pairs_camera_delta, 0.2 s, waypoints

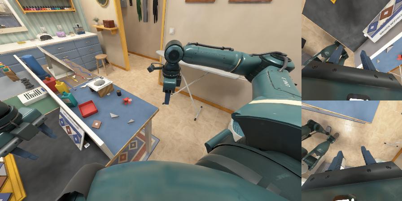R 79 -16 487, 1 72 69, 17 -69 71, 57. L -345 143 321, 0 73 69, 16 -68 72, 57. Base. Camera 1408, 0 -72 -69

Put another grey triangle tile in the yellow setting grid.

R: position x=+0 y=+0 z=+1 rotation rx=-0.1 ry=+0.0 rz=+0.0 | L: position x=+0 y=+0 z=+1 rotation rx=-0.1 ry=+0.0 rz=+0.0 | base forward=+14 left=-27 turn_left=+3.7
